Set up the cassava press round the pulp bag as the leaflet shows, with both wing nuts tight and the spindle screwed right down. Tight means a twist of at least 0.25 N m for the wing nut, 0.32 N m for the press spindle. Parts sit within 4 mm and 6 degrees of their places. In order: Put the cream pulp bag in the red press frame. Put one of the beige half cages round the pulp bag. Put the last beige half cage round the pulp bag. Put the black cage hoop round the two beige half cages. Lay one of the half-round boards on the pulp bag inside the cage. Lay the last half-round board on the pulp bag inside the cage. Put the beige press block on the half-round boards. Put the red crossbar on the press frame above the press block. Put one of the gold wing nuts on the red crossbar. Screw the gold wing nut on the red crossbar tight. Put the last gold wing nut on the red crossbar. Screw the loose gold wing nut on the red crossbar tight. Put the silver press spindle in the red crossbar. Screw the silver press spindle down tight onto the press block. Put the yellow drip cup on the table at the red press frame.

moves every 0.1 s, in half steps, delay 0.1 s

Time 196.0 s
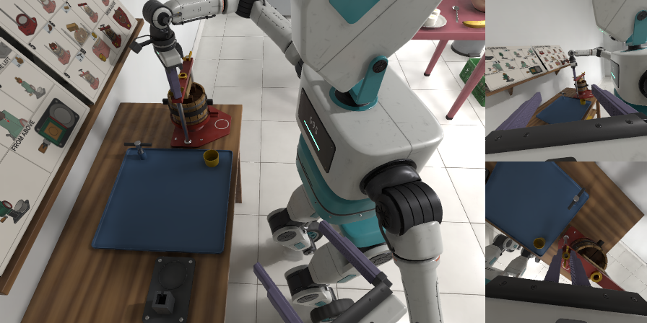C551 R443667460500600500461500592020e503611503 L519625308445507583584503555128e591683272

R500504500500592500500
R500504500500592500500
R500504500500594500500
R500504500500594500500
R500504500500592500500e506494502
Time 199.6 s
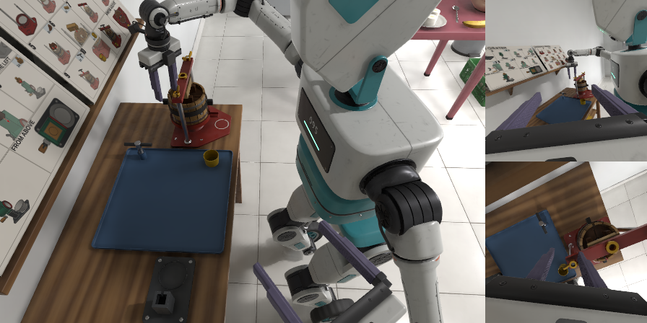C551 R437666460492600500556505583060e503609503 L519625308445507583584503555128e591683272

R549500453503474499500
R529500444503476499500
R501502448503476499500
R477502456501474498500
R458500475501474498500
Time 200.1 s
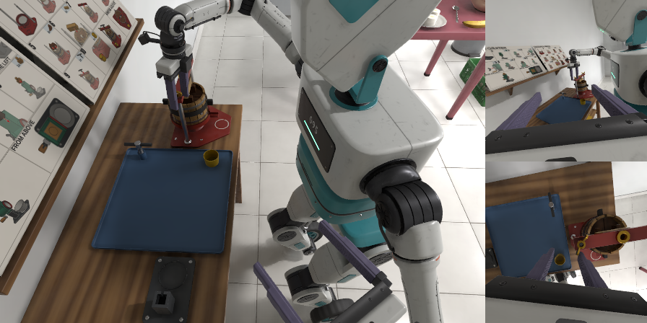C551 R447666449491600501534502594060e503608502 L519625308445507583584503555128e591683272

R447500495500476500500
R449500519502476501500
R463500536502474501500e497500497
R489500547502474501500
R515500551501474503500
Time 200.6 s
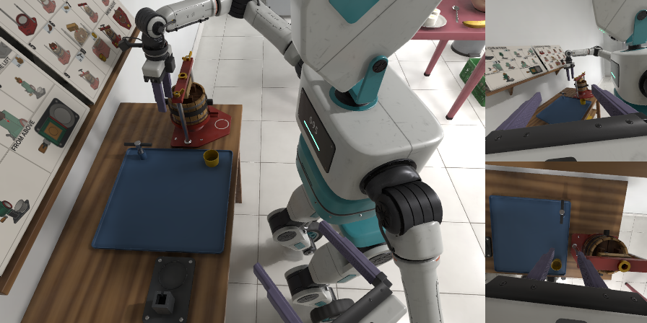C551 R435666449493600500511500599060e498607497 L519625307445507583584503555128e591683272

R541500543503476503500
R562502529504476501500
R569502508503474499500
R567502489503474497500
R548500470503476499500
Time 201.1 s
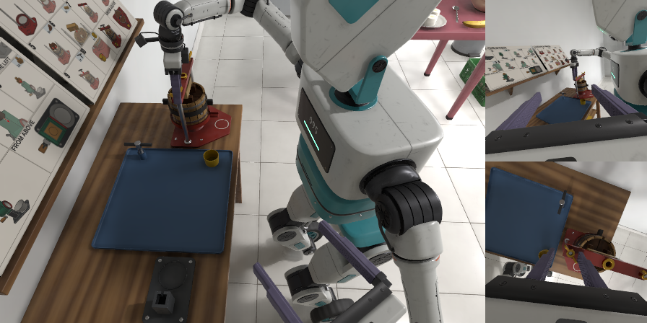C551 R447667458491600500486499599060e507612507 L519625308445507583584503555128e591683272

R528500454501476498500
R500500449501474496500e475476475
R475500454501474496500
R455500470503476499500
R447500489502476501500
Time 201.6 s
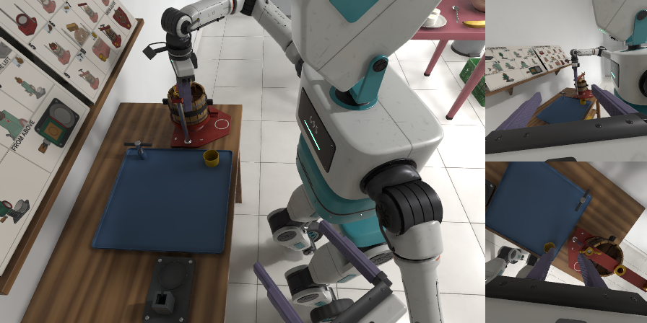C551 R451667447492600501463496593060e504609504 L519625308445507583584503555128e591683272

R453500514500474500500
R467502537500474500500
R489502551501474503500
R512500559501476503500
R536500556502476501500
